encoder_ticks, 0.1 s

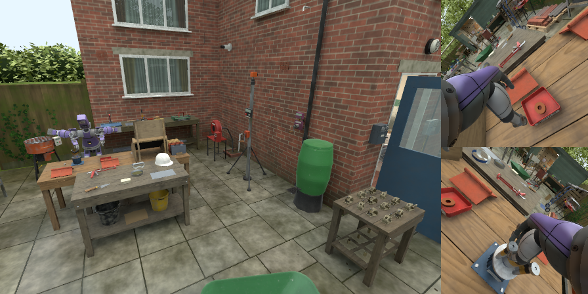R joints 157 49 -115 127 75 -61 68, 488 -104 976, 0 0 -100, 96 28 0, 19, tips 14 29 124, 24 64 126, 6 63 125, -10 43 56. L joints 139 66 -88 127 69 -85 60, 495 231 1004, 3 9 -100, -100 -1 -3, 49, tips 15 -3 124, 15 -90 125, 6 -44 74, -10 -40 66. Torso joints 335. Base. Camera 4045 544 2097, -85 40 -34, 42 91 1
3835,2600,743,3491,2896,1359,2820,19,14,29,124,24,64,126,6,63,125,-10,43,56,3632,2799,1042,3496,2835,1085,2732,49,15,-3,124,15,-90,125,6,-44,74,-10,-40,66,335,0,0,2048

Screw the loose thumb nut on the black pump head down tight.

3741,2633,847,3485,2892,1323,2743,22,15,28,124,24,64,126,6,64,125,-10,43,56,3630,2797,1041,3497,2833,1085,2734,49,15,-3,124,15,-91,125,6,-44,74,-10,-40,66,336,0,0,2048
